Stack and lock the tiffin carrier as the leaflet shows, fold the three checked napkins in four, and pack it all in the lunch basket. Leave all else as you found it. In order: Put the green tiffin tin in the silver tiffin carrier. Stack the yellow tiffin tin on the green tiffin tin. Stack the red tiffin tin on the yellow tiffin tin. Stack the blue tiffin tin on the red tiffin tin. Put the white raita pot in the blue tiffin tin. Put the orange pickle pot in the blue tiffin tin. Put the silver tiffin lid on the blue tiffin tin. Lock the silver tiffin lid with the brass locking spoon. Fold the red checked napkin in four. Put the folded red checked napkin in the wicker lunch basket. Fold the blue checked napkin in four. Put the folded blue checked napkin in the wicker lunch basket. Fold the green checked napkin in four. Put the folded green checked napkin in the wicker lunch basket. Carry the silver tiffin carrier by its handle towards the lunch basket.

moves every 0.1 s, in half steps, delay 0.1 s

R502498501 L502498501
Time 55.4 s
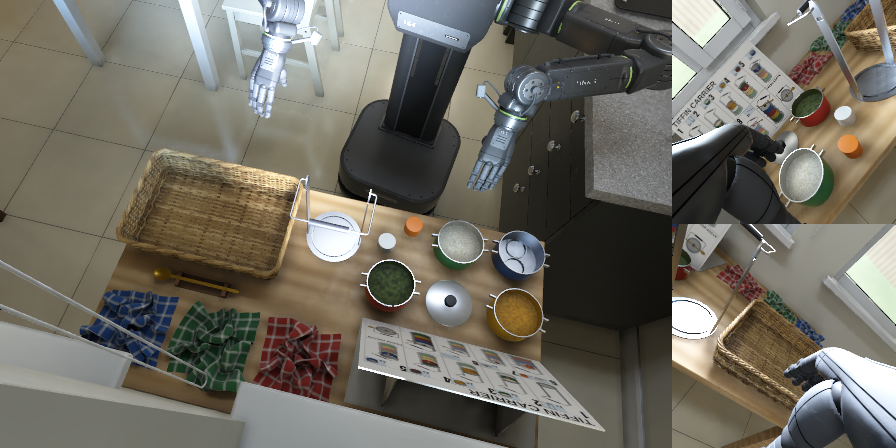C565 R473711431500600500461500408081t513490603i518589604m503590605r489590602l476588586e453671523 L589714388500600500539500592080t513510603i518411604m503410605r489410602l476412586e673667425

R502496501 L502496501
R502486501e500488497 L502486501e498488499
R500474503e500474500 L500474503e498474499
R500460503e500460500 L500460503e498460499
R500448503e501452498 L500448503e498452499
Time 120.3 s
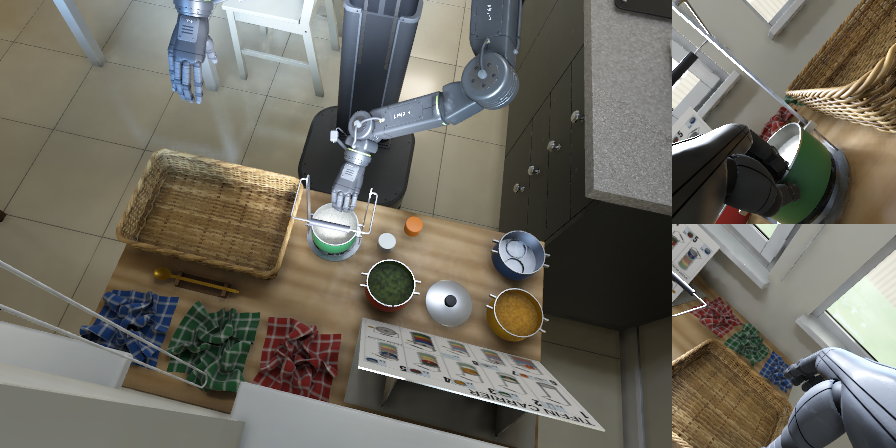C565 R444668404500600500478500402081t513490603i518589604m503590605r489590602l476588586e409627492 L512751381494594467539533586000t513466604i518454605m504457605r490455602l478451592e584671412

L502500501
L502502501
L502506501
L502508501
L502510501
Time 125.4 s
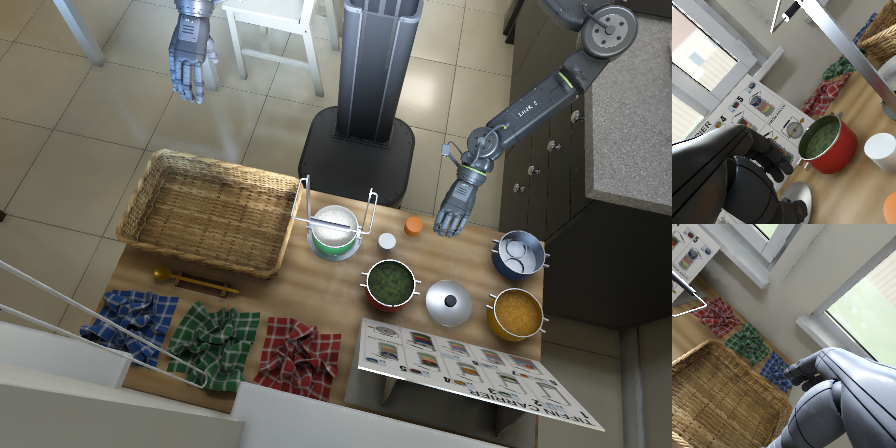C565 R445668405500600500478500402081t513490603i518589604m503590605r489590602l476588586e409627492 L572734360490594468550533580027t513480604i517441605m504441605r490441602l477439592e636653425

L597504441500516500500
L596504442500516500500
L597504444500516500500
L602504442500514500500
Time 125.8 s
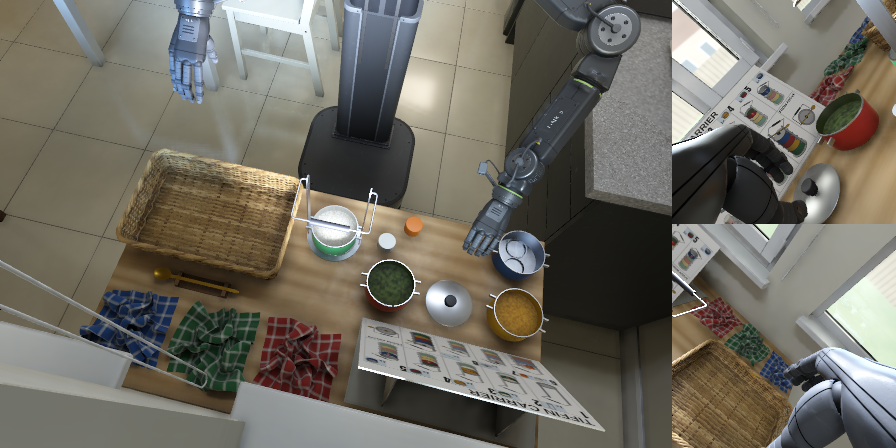C565 R445667404500600500478500402081t513490603i518589604m503590605r489590602l476588586e409627492 L588735349486594469558533575027t513480604i517441605m504441605r490441602l477439592e640657430

L603506443500514500500
L600506443500514500500
L595506444499514502500
L580510452499512502500
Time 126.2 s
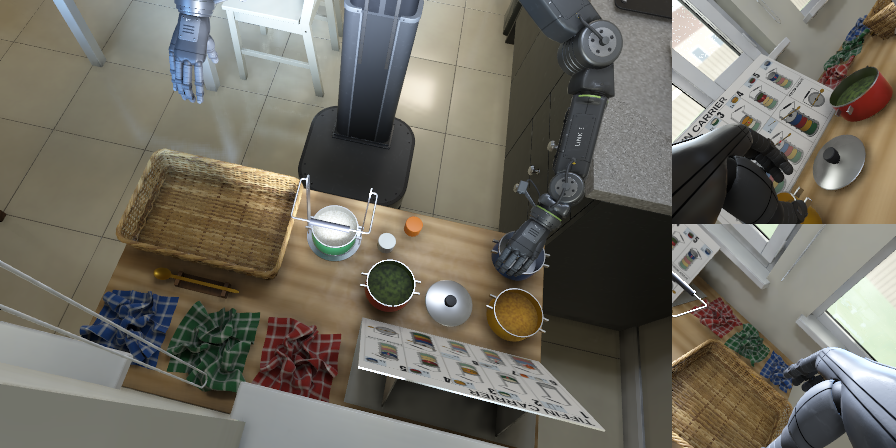C565 R445667404500600500478500402081t513490603i518589604m503590605r489590602l476588586e409627492 L606736338484594471565532569027t513480604i517441605m504441605r490441602l477439592e638668432

L559512464
L534510482498504499500e381514433
Le412504452
hold
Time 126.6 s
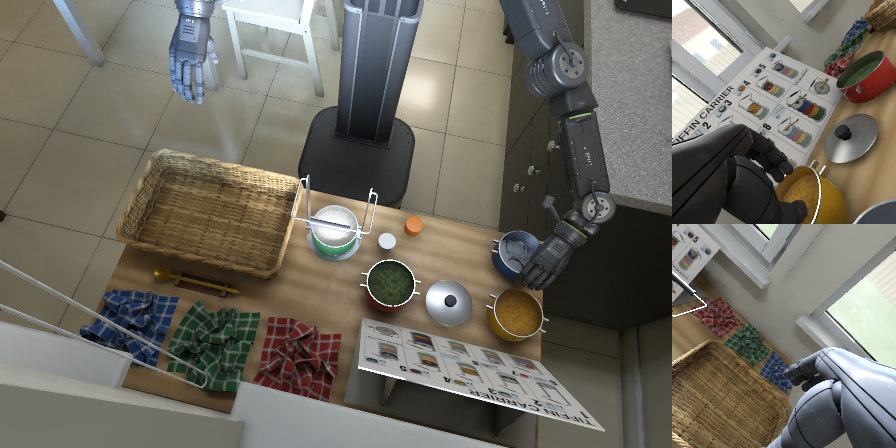C565 R445667404500600500478500402081t513490603i518589604m503590605r489590602l476588586e409627492 L617739333481594472568533566027t513480604i517441605m504441605r490441602l477439592e621674422

hold
hold
L499496502500500500500
L497496503e493500496
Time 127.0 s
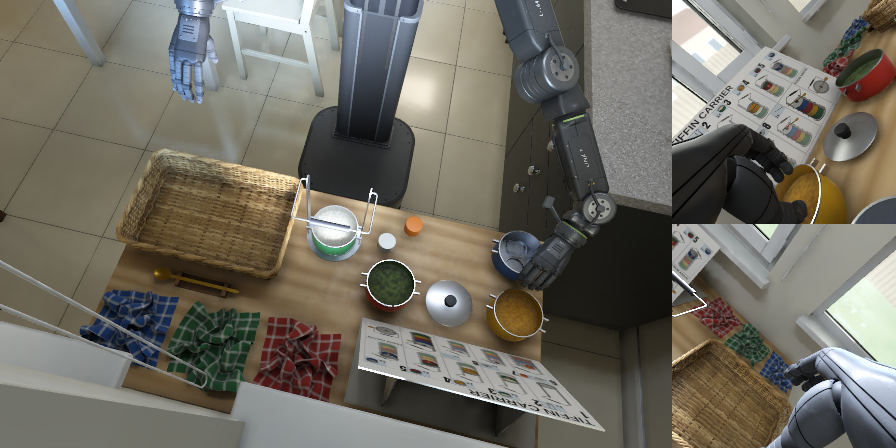C565 R445667405500600500478500402081t513490603i518589604m503590605r489590602l476588586e409627492 L617739332482594472568533566027t513480604i517441605m504441605r490441602l477439592e615674419

Le478498492
L498496506 B501501500
L496496507 B502502500
L498498506
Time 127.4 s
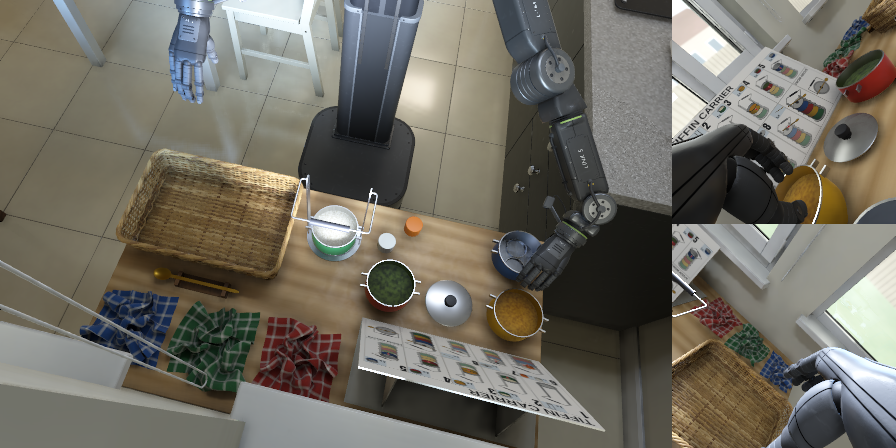C565 R445667404500600500478500402081t513490603i518589604m503590605r489590602l476588586e409627492 L617738332482594471568533566027t513480604i517441605m504441605r490441602l477439592e612674418

hold
L498498506
hold
hold
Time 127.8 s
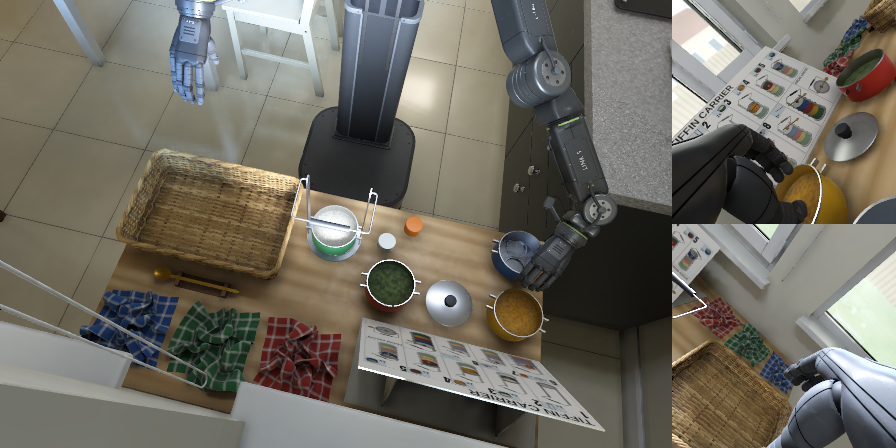C565 R445667404500600500478500402081t513490603i518589604m503590605r489590602l476588586e409627491 L617739332482594472568533566027t513480604i517441605m504441605r490441602l477439592e610673416

hold
hold
hold
L502494501498500499500
L505488497496500499500
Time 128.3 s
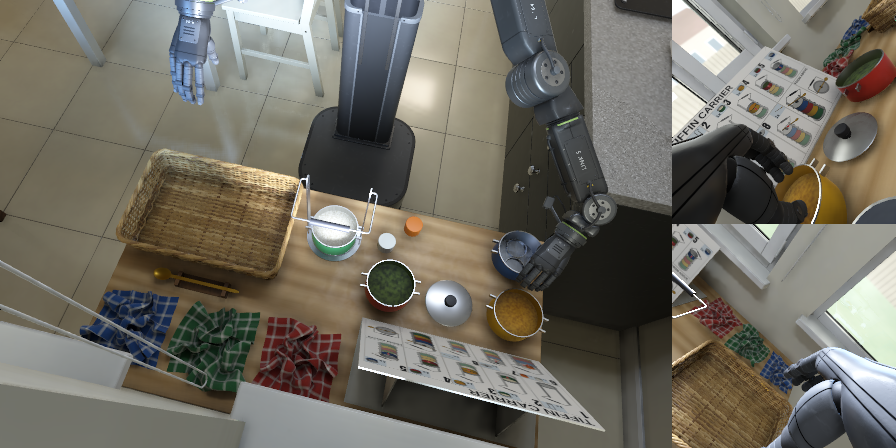C565 R445667404500600500478500402081t513490603i518589604m503590605r489590602l476588586e409627491 L616739332482594472568533566027t513480604i517441605m504441605r490441602l477439592e609673416

L509482492494502498500e545498517
L509476492493504496500e569496527
L508474499493504496500e582490536
L501476511494504498500e587486542
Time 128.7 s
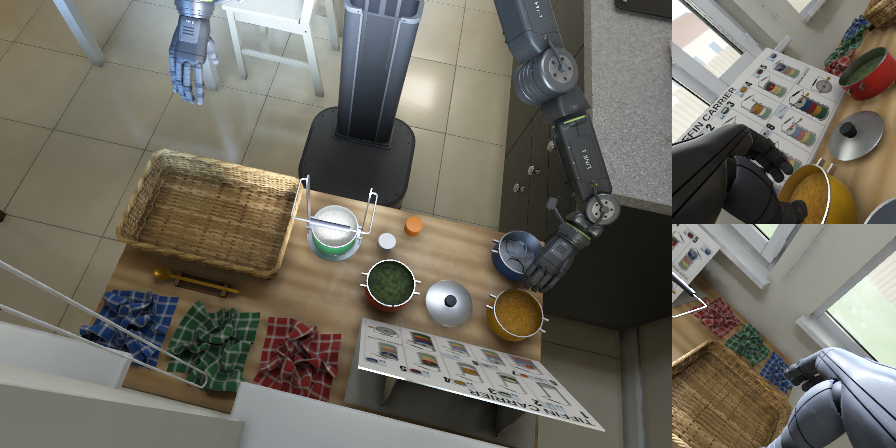C565 R445668404500600500478500402081t513490603i518589604m503590605r489590602l476588586e409627491 L618737330483594469569534564027t513480604i517441605m504441605r490441602l477439592e616673418

L494482529496504499500e589482546
L487488547500504500500
L482494561503504503500
L480498567506504505500
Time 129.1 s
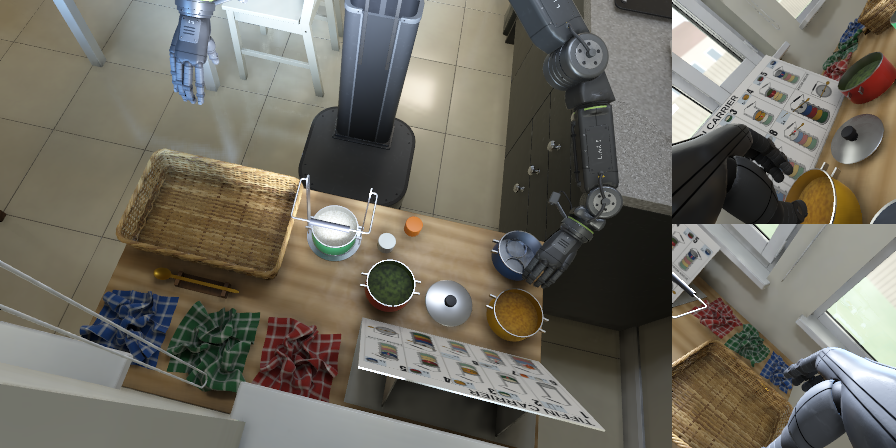C565 R445667404500600500478500402081t513490603i518589604m503590605r489590602l476588586e409627491 L617733333484593467571534562027t513480604i517441605m504441605r490441602l477439592e632670426

L481500565507504504500
L483500554507502504500
L489500538e523484517
hold
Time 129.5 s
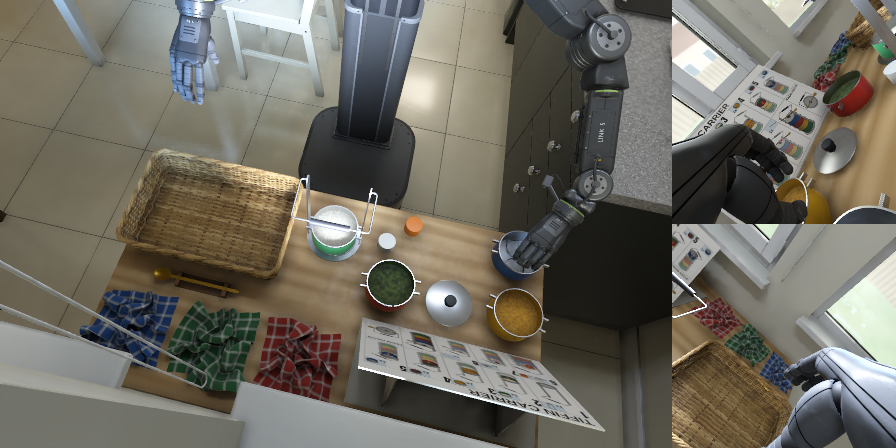C565 R445667404500600500478500402081t513490603i518589604m503590605r489590602l476588586e409627491 L614734345481594472571533562027t513480604i517441605m504441605r490441602l477439592e643665436

hold
hold
hold
hold
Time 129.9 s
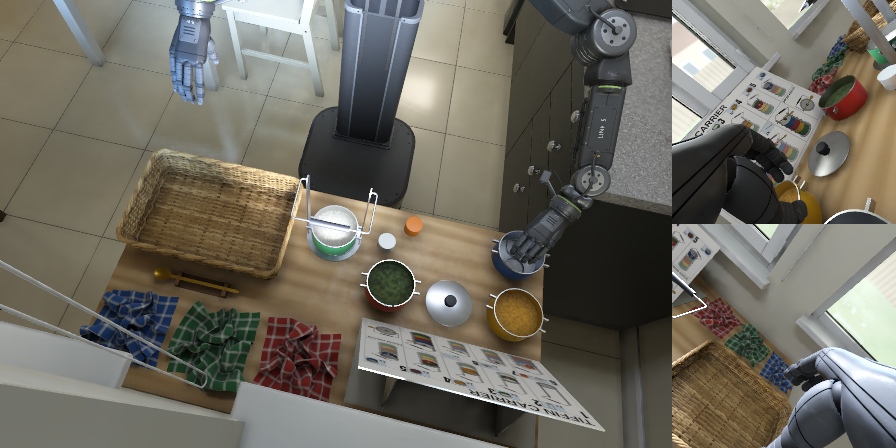C565 R445667404500600500478500402081t513490603i518589604m503590605r489590602l476588586e409627491 L613734346481594472571533562027t513480604i517441605m504441605r490441602l477439592e643665436

hold
L497498503
hold
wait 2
B504503500
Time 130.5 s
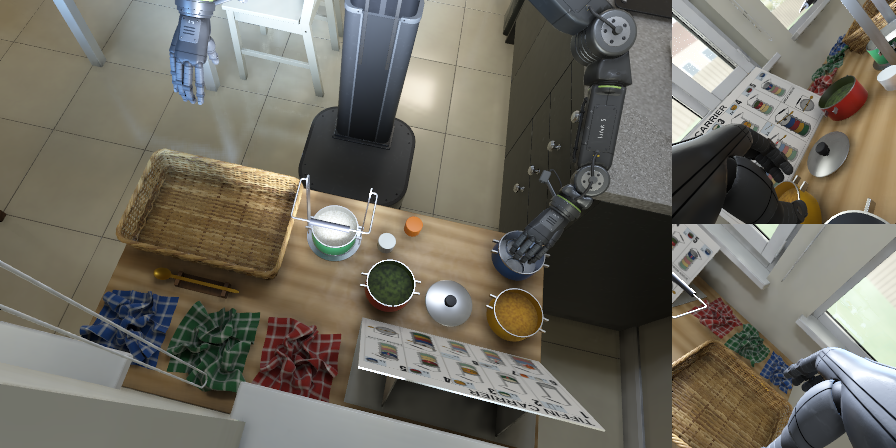C565 R445667404500600500478500402081t513490603i518589604m503590605r489590602l476588586e409627491 L613734346481594472571533562027t513480604i517441605m504441605r490441602l477439592e644665436

B514512500
B526521500
L505508491502500501500 B533527500
B534528500
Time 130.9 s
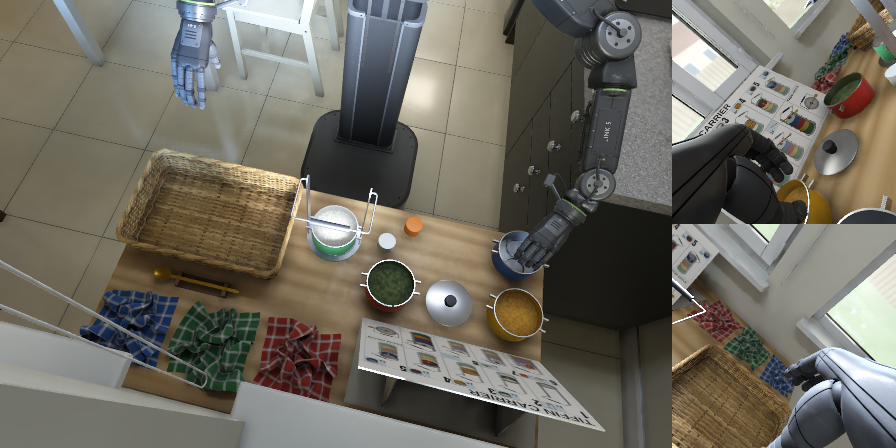C565 R447667399500600499478499402081t513490603i518589604m503590605r489590602l476588586e413627484 L615732341481594472572533562027t513480604i517441605m504441605r490441602l477439592e647665429

B528523500
B517513500
hold
hold
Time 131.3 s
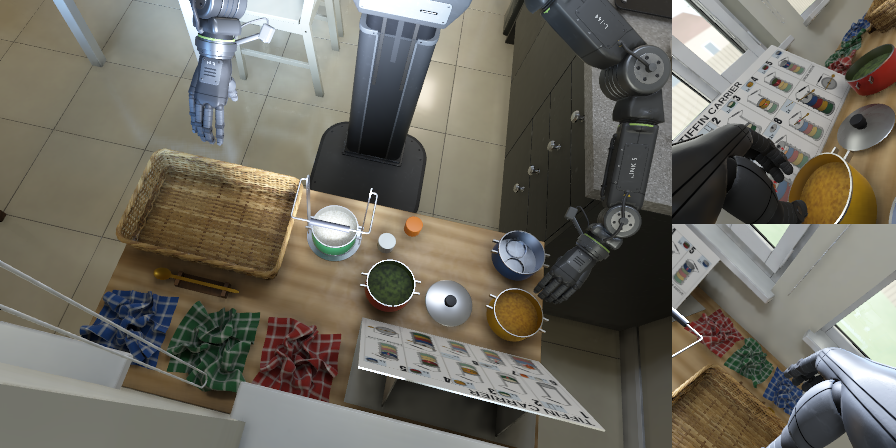C565 R457668381499600501478501402081t513490603i518589604m503590605r489590602l476588586e419627471 L624735324480594473571533562027t513480604i517441605m504441605r490441602l477439592e654664416

hold
hold
hold
hold
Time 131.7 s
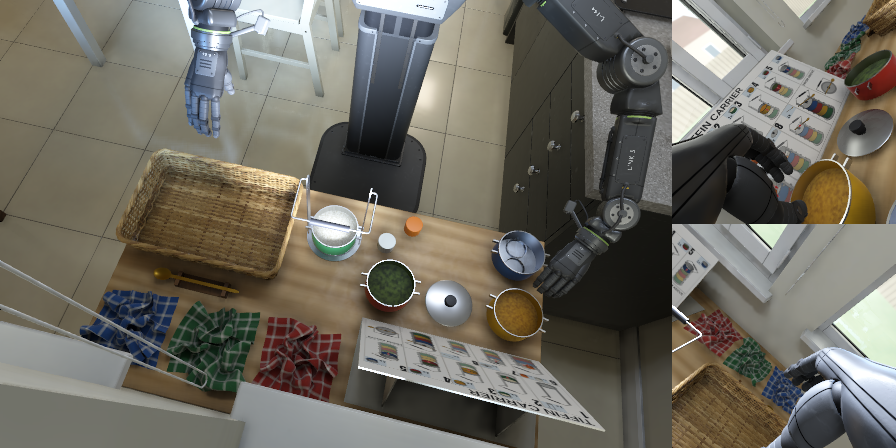C565 R455667385500600500478500402081t513490603i518589604m503590605r489590602l476588586e419627471 L622733327481594472571533562027t513480604i517441605m504441605r490441602l477439592e653665416

hold
L499494507
hold
hold
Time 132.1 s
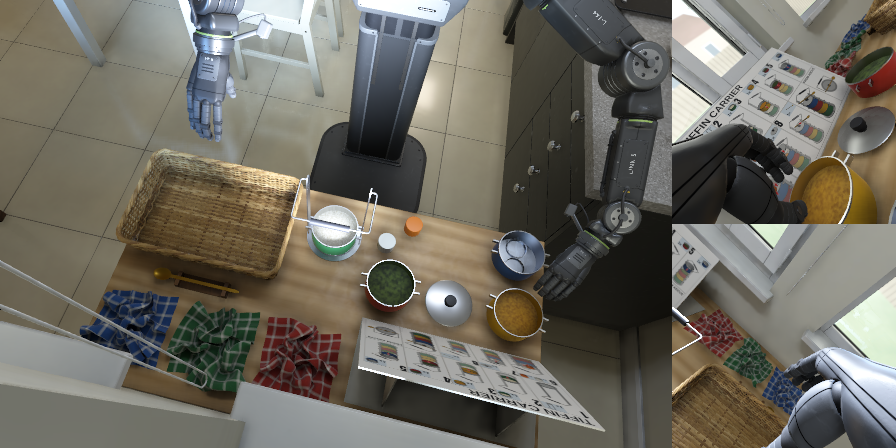C565 R455667384500600500478500402081t513490603i518589604m503590605r489590602l476588586e419627471 L623734326481594472571533562027t513480604i517441605m504441605r490441602l477439592e653665416

hold
hold
L500510503
L500522506
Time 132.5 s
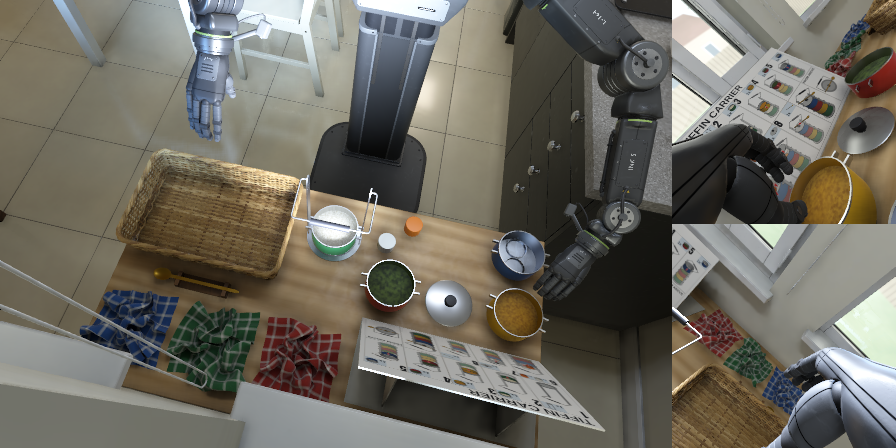C565 R455668383500600500478500402081t513490603i518589604m503590605r489590602l476588586e419627471 L623734326481594473571533562027t513480604i517441605m504441605r490441602l477439592e653665416

L502540507
L502554507
L503562505
L502562507
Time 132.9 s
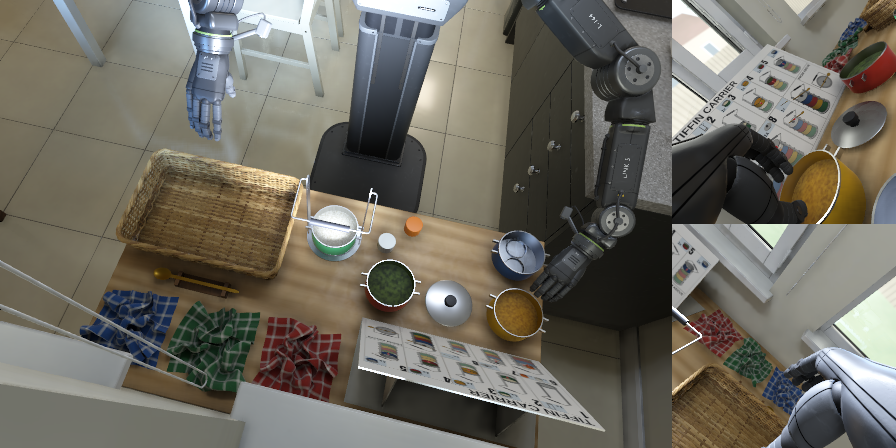C565 R455667384500600500478500402081t513490603i518589604m503590605r489590602l476588586e419627471 L623740327480594472571533562027t513480604i517441605m504441605r490441602l477439592e651669415

L502552504
L502540504
L500534503
L500530503
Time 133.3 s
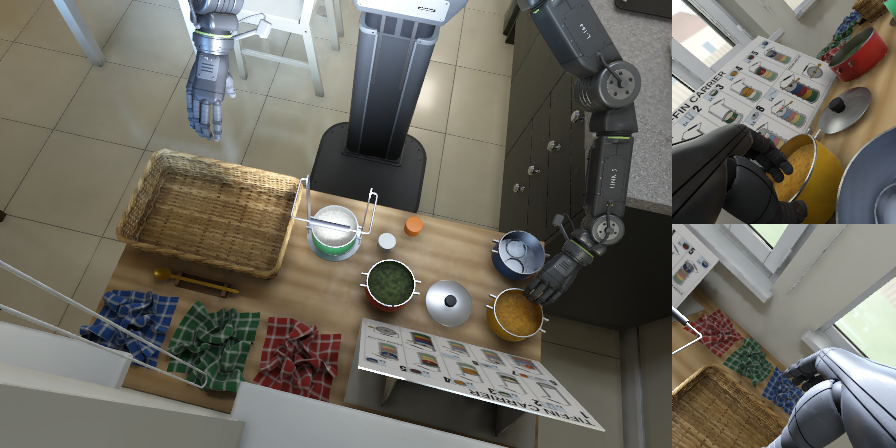C565 R455667384500600500478500402081t513490603i518589604m503590605r489590602l476588586e419627471 L624750327480594473571533562027t513480604i517441605m504441605r490441602l477439592e645676413

L499526502
L499518502
L500510503
hold
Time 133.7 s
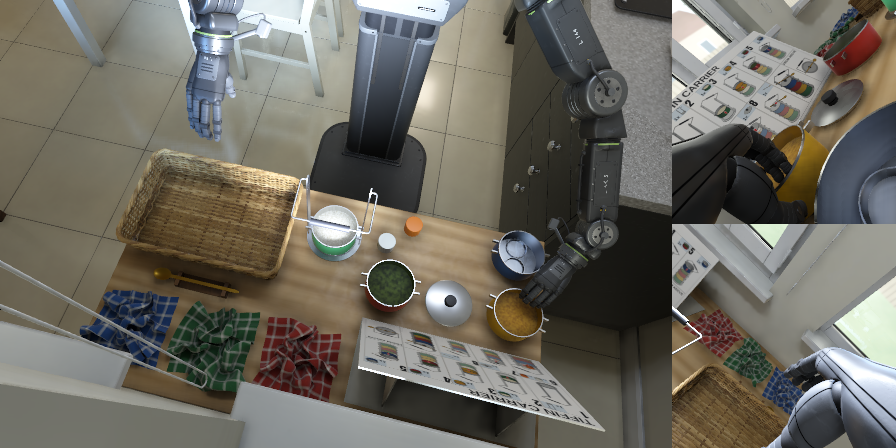C565 R455667384500600500478500402081t513490603i518589604m503590605r489590602l476588586e419627471 L624755327480594472571533562027t513480604i517441605m504441605r490441602l477439592e641679412

L500500503
Lt500498500i500502500m499502500r500503500l500503500
Lt500496500i500504500m499504500r500505500l500505500
Li500504500r500505500l500505500
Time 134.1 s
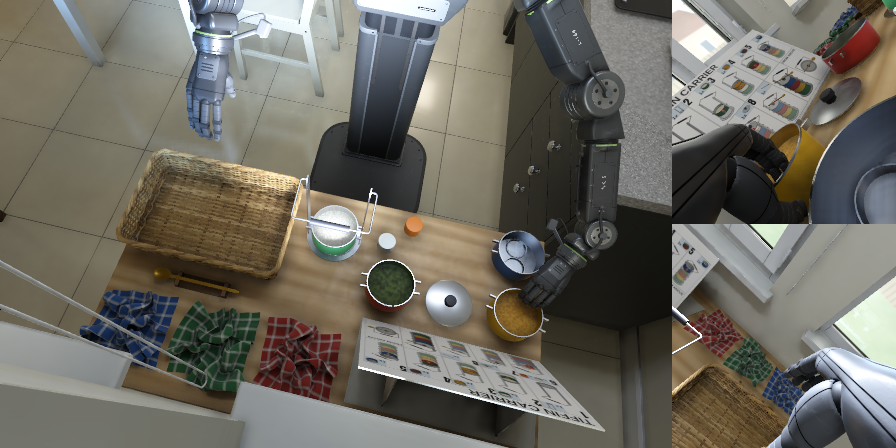C565 R455667384500600500478500402081t513490603i518589604m503590605r489590602l476588586e419627471 L624755327481594472571533562025t513479604i517442605m503442605r490443602l477441592e640680412

Lt500496500i500504500m500504500r500505500l500506500
Lt500497500i500504500m500504500r500505500l500506500
Lt500497500i500504500m500504500r500505500l500506500
Lt500497500i500505500m500504500r500505500
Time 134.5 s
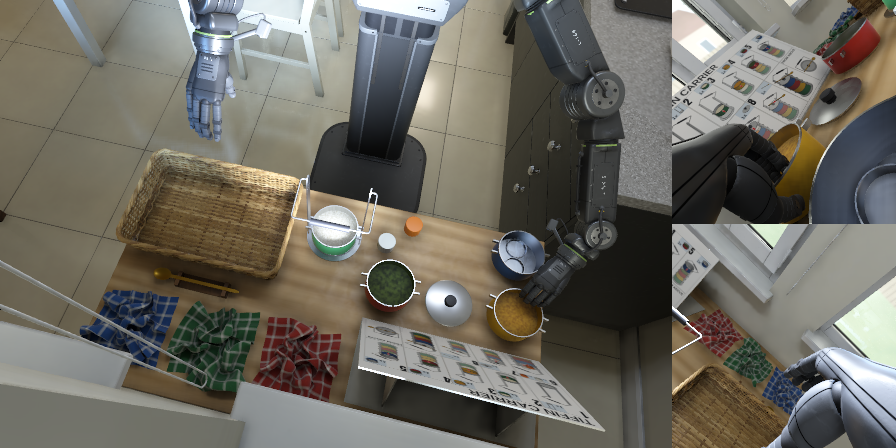C565 R455667384500600500478500402081t513490603i518589604m503590605r489590602l476588586e419627471 L624755327481594472571533562015t513475604i517447605m503447605r490449602l477448592e640680411

Lt500497500i500505500m500504500r500505500l500500499
Lt500496500i500505500m500504500r500506500
Lt500496500i500505500m500504500r500500499
Lt499496500i501500500m500505500r500499499
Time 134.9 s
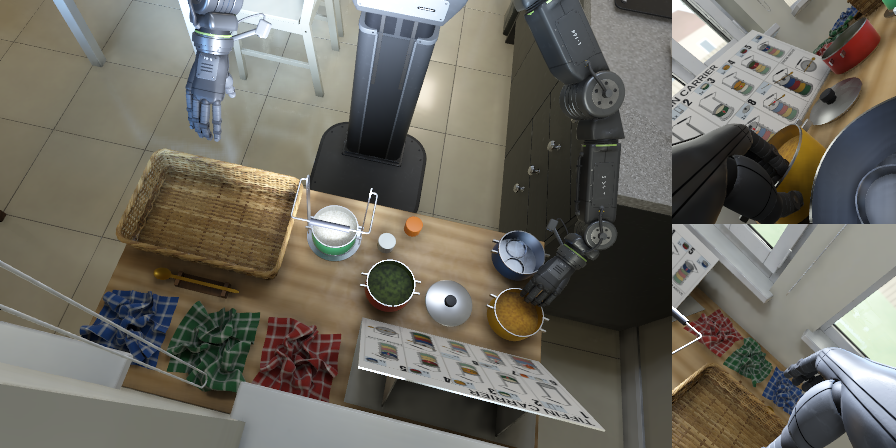C565 R455667384500600500478500402081t513490603i518589604m503590605r489590602l476588586e419627471 L624755327481594472571533562006t513471604i517453606m503452605r489454603l477449591e640680411

Lt499496500m500505500
Lt500496500i500498499m500504500
Lt501494498i499505498m501501499
Lt503479490i499514495m501505497r500502499
Lt505467480i499520491m501509494r501504498l501501500
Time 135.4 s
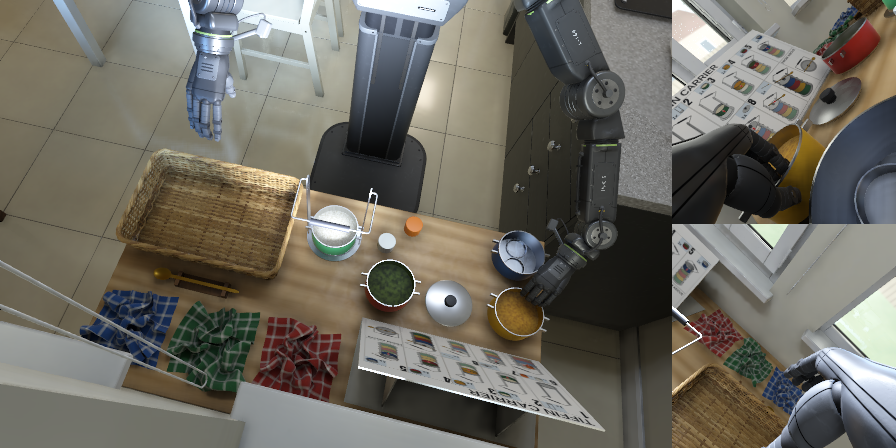C565 R455667384500600500478500402081t513490603i518589604m503590605r489590602l476588586e419627471 L624755327481594472571533562001t513468605i518452605m503456606r489453602l477448591e640680412

Lt505465476i498522489m501511493r501505498
Lt505466477m501512493
Lt504468478i499523488l500501500
Lt504468479m503511494
